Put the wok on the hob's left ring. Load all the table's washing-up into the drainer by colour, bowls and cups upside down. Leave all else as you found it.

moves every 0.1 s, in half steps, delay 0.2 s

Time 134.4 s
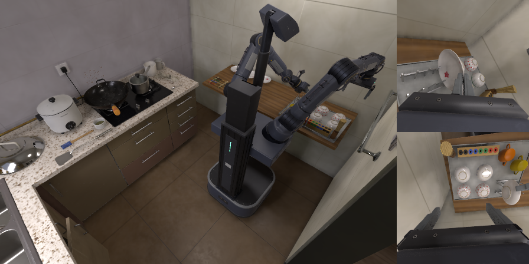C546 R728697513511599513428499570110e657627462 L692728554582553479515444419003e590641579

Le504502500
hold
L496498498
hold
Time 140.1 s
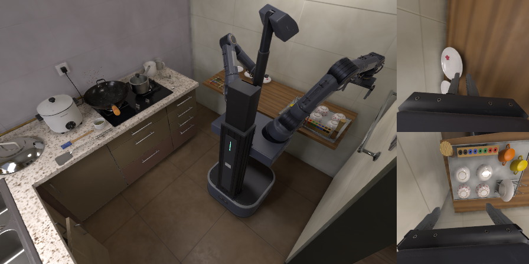C546 R728697513511599513428499570110e657627462 L624752644542574553454567442016e545652605

L499498497500500500500
hold
hold
L505506509501502498500
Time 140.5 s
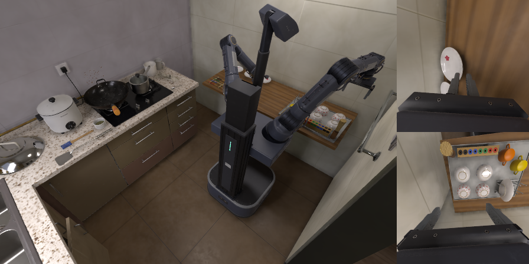C546 R728697513511599513428499570110e657627462 L624753644542574553454568443016e546654606

L513516516
L516524520
L518524520
L515522517
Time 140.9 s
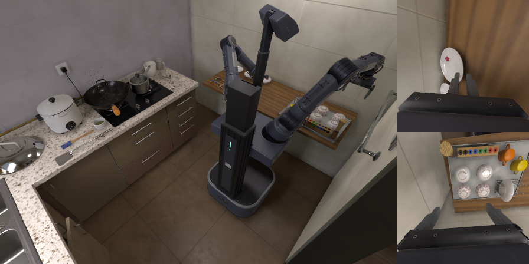C546 R728697513511599513428499570110e657627462 L626755646543573553454568443016e547656608

L511516511
L504508506
hold
L499502502500502500484
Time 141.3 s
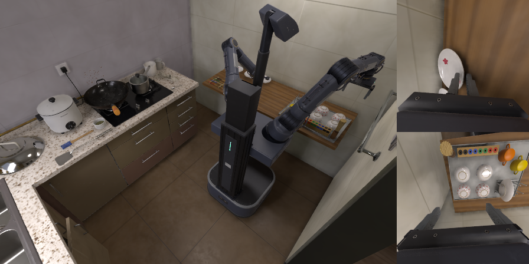C546 R728697513511599513428499570110e657627462 L629760650543573553454568443016e550661611

hold
hold
hold
hold
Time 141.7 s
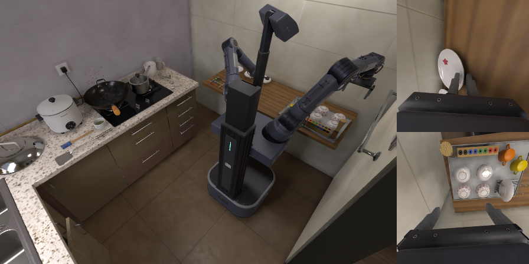C546 R728697513511599513428499570110e657627462 L629760650543573552453568444016e550661611

hold
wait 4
L501500498
hold
hold
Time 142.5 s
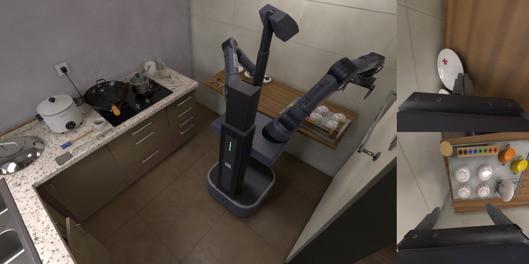C546 R728697513511599513428499570110e657627462 L629761651543573553453568444003e550662612

hold
L494472493
L490446487500498500500
L487426484498494495500
L487422484492488488500
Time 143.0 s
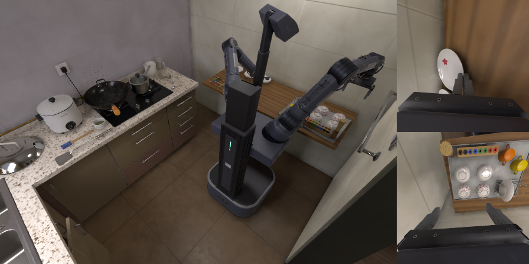C546 R728697514511599513428499570110e657627462 L629759650543573552453568444003e549660610

L491422481487482484500
L494424478484480480500
L499426471481480479500e478456450
L503428467481480479500
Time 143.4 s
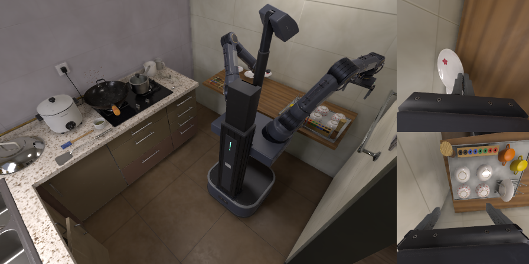C546 R728697513511599513428499570110e657627462 L627743647544573552463568436003e546646600

L511430457479480476500
L519438449479484476500
L527444444477484477500
L534452438475486477500
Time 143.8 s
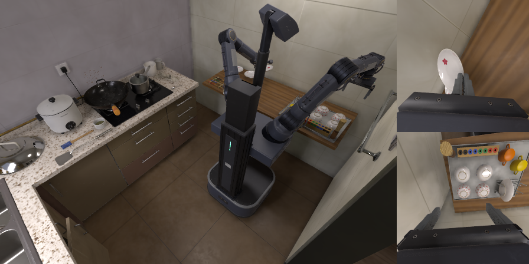C546 R728697513511599513428499570110e657627462 L628727639548573548485562423003e541637588

L541460433475488477500
L546468430474488479500
L551478428472490478500
L551484428474492479500
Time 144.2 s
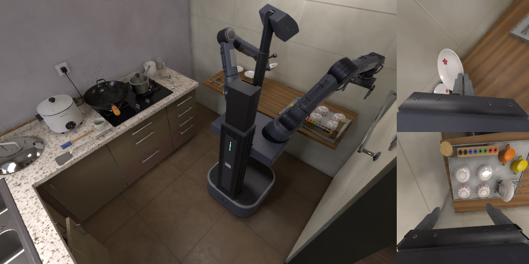C546 R728697513511599513428499570110e657627462 L635717626556572541503548412003e539633581

L551486428472494480500
L554488427469494481500
L555490425469496481500
L554490427470496483500
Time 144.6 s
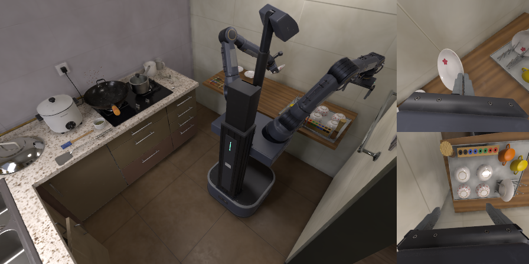C546 R728697513511599513428499570110e657627462 L646713611565570530515527405003e542632581

L551490428469498485500
L551490428468500484500
L551490430468500484500
L553492429467500486500
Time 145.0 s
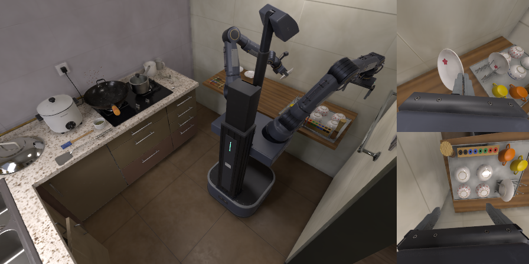C546 R728697513511599513428499570110e657627462 L658711595572567516520501402003e547633584

L552496431465500490500
L548498436464500492500
L550500436464502492500
L550504436466502493500
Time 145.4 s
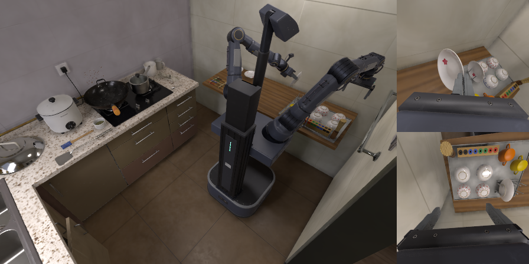C546 R728697513511599513428499570110e657627462 L670710580578562499519475405003e555636588

L545508443467502495500
L540508451471502497500
L533510462482502497500
L528510468492502499500
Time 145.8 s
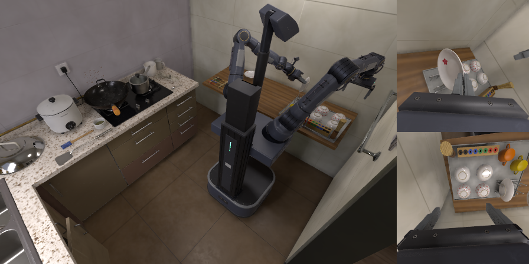C546 R728697513511599513428499570110e657627462 L681711566581557483517450415003e566641593

L516504483
L504500495
hold
hold
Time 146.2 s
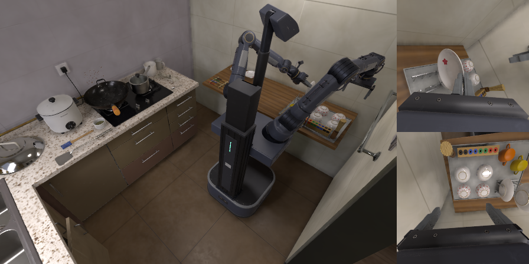C546 R728697513511599513428499570110e657627462 L687713560581554477515443419003e574644593

L496498498498500499500
L496500498
L498514499501500498500
L498528499502502496500
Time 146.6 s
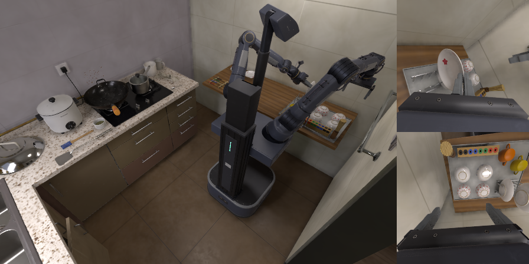C546 R728697513511599513428499570110e657627462 L687713560581554477515442420003e574644593

L496540498
L496550498
L499552497
L498552499
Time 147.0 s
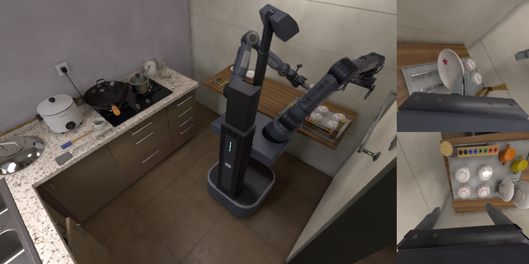C546 R728697513511599513428499570110e657627462 L687720560582553476514443419003e577642590

L497544501
L496538500
L497526501
L498518499
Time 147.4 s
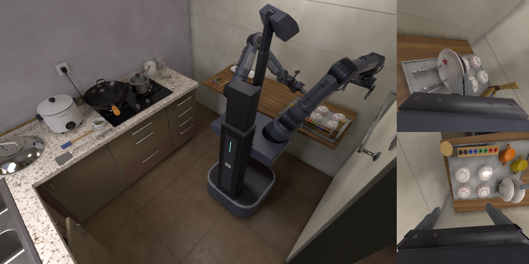C546 R728697513511599513428499570110e657627462 L687731560582553476514443419003e586643585

L498510499
hold
hold
L496500498500500500513
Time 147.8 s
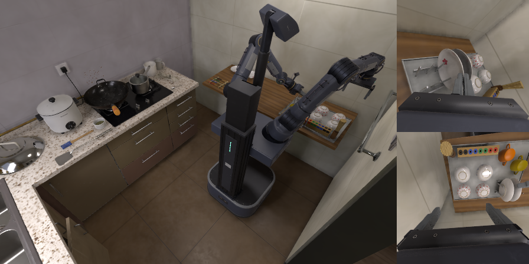C546 R728697513511599513428499570110e657627462 L687735560582553477514443419003e590644584

hold
hold
hold
hold
hold
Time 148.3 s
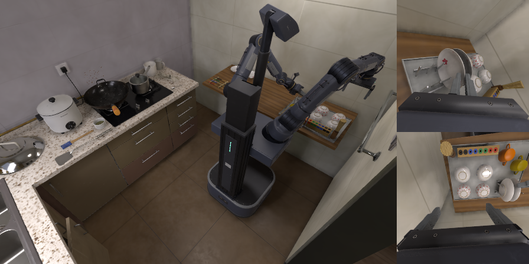C546 R728697513511599513428499570110e657627462 L687735560582553477514443419016e590644584

L485490505
L465478511
L441470521504500506500
L423470533513498516500
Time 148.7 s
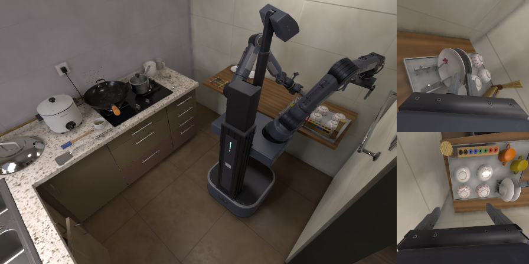C546 R729697513511599513428499570110e657627462 L685734560582553477514443419016e588643584

L422476541517498522500
L429486546517500522500e397528570
L437492552516500520500e412538565
L435498553517502522500e423532546
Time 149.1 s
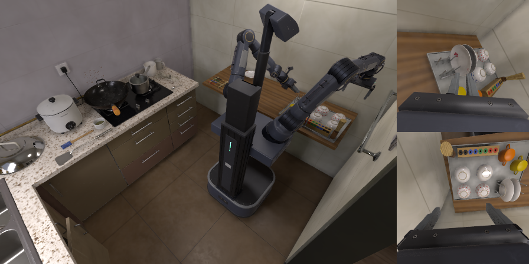C546 R728697513511599513428499570110e657627462 L672729566576562481520451415016e570639589

L426504569522504524500
L423512576522506524500
L424514579522508524500
L426516580524510525500
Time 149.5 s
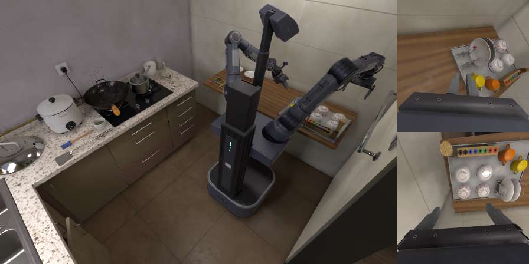C546 R728697513511599513428499570110e657627462 L657728580564576491526467409016e552645599

L428514580524510525500
L428512579525512523500
L428512579528514522500
L429512577528514520500
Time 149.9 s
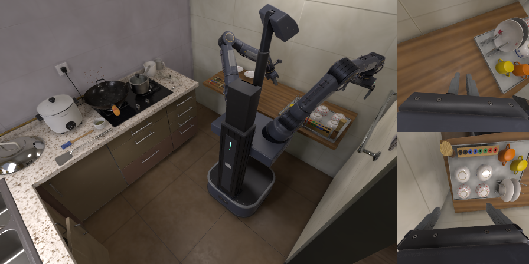C546 R728697513511599513428499570110e657627462 L639732600547588503522491403016e542646599

L433512574527514520500
L435510573527516518500
L434510575528518516500
L438508572528518516500
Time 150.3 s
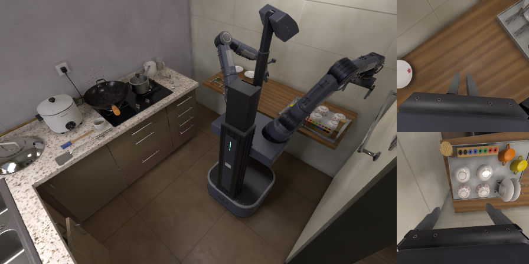C546 R728697513511599513428499570110e657627462 L626734614536592515513511401016e536645596

L439508570529518514500
L441508569530518512500
L446510567528518511500
L451514571530518510500
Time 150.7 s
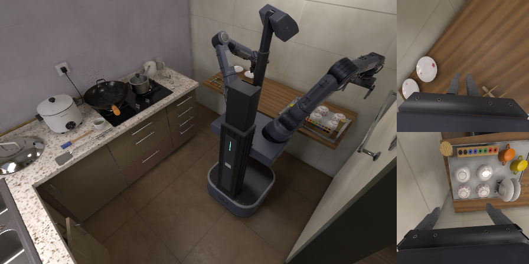C546 R728697513511599513428499570110e657627462 L611737632528590532495535406016e531643593

L460518570531518509500
L470526568531518509500e495522524
L481532568531518509500e495536537
L492536562528516505500e495546543
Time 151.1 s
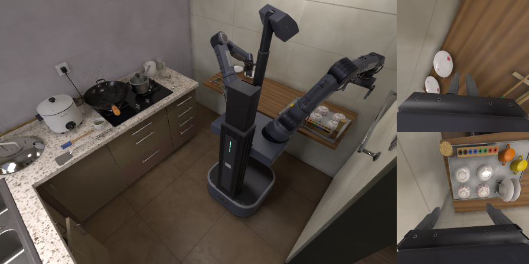C546 R728697513511599513428499570110e657627462 L603740646527585546481551416016e529644593

L502538553526514504500
L508536542518510503500
L511534535
L511524522
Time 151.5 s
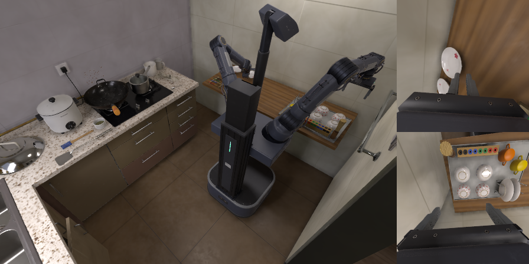C546 R728697513511599513428499570110e657627462 L601749660530574560468567433016e528653602

hold
L500498500
hold
hold
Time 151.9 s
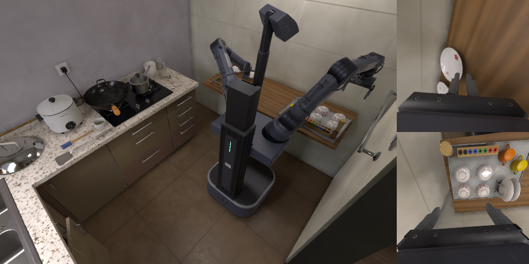C546 R728697513511599513428499570110e657627462 L603754664530573561467568434016e529660607

L502504505
L509512515503500499500
L511520520
L512524522
L511522520
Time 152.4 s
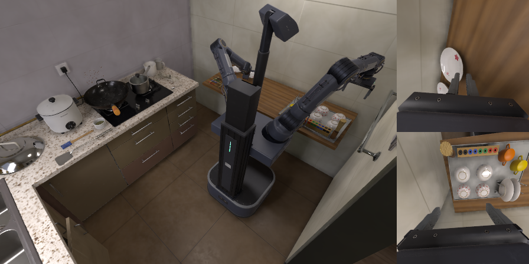C546 R728697513511599513428499570110e657627462 L604755666531573561467568435016e530662608

L508520516
L502512510
hold
hold
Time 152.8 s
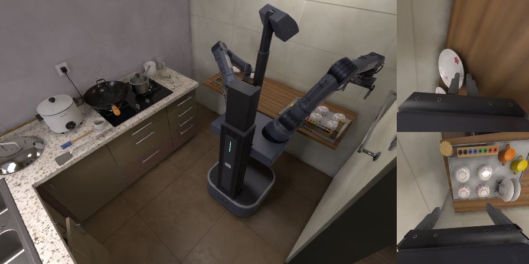C546 R728697513511599513428499570110e657627462 L606760671531573561467569435016e532667612

L501502503500500500485
hold
hold
hold
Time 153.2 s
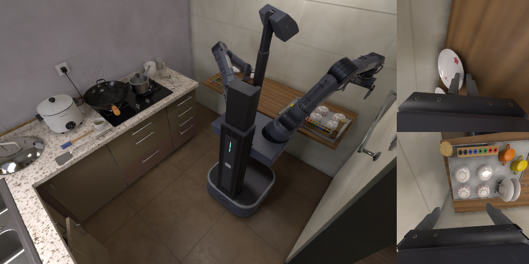C546 R728697513511599513428499570110e657627462 L606760671531573561467568435016e532667612

hold
hold
L497500497
hold
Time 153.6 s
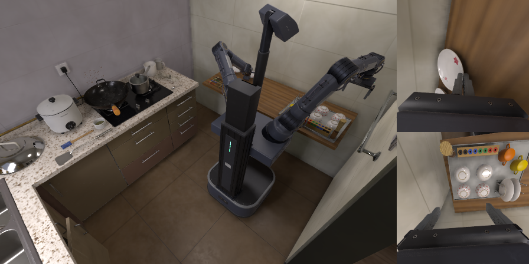C546 R728697514511599513428499570110e657627462 L607761671531573561467569435003e533668613

hold
L499494497
L494472493
L491442490e493454471
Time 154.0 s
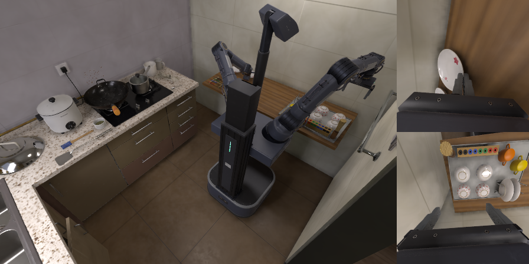C546 R728697513511599513428499570110e657627462 L606761671531573562467569435003e532668613

L487420484496496494500
L487412479491488485500
L491406475487482479500
L497408466484482476500
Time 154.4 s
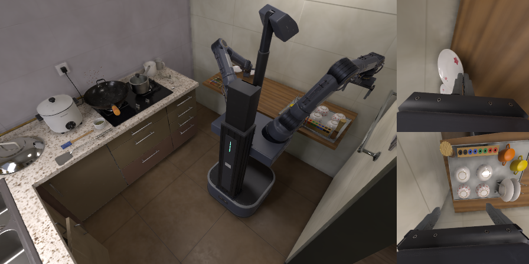C546 R728697513511599513428499570110e657628462 L605751669531573561469568434003e531659607

L508410456483482473500e484446439
L518414447481482473500
L531426435478484474500
L544440425478486474500
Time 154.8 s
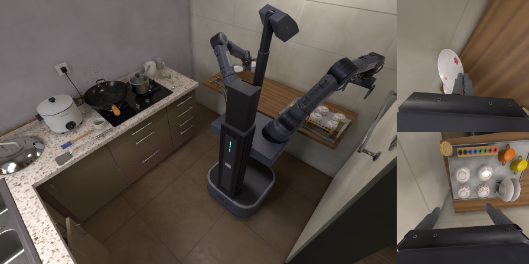C546 R728697513511599513428499570110e657627462 L604731662536574557490564423003e528644593

L555454419478488474500
L564466414477490473500
L570476414475492472500
L573484413475492472500
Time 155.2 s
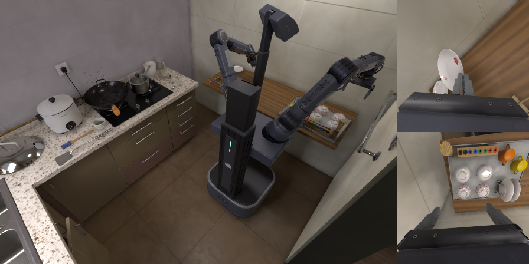C546 R728697513511599513428499570110e657627462 L613717647545575549510550414003e528636582

L573490413474494474500
L573490411471496475500
L572490411471500477500
L572488411472500478500
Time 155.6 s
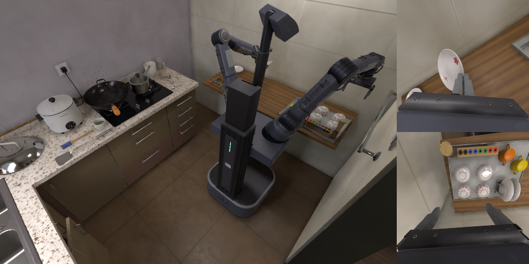C546 R728697513511599513428499570110e657627462 L629714628557573538524530407003e531634580

L571488412470500479500
L574490410467502480500
L571490412468504483500
L569488412468504484500
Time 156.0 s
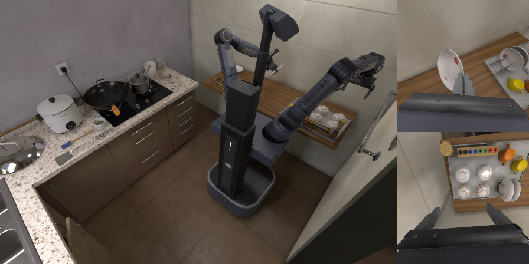C546 R728697513511599513428499570110e657627462 L645711609568570522527504404003e535635584

L568490414466504484500
L567494417465504485500
L568500420466506488500
L564504423467506491500
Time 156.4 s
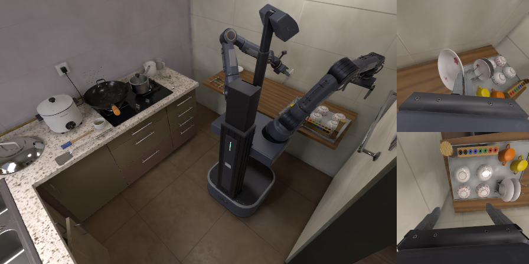C546 R728697513511599513428499570110e657627462 L658710592575565506524480405003e544638590

L559508431466504493500
L551510439470504494500
L541510452482504497500
L534510464490502498500
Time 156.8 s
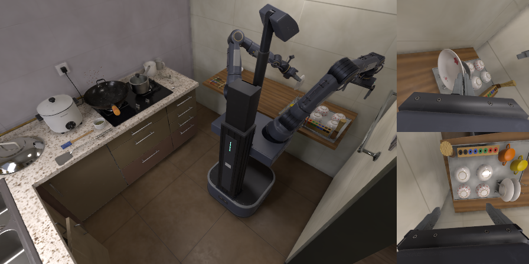C546 R728697513511599513428499570110e657627462 L675711573580557484518451415003e558644597

L517506481
hold
hold
hold
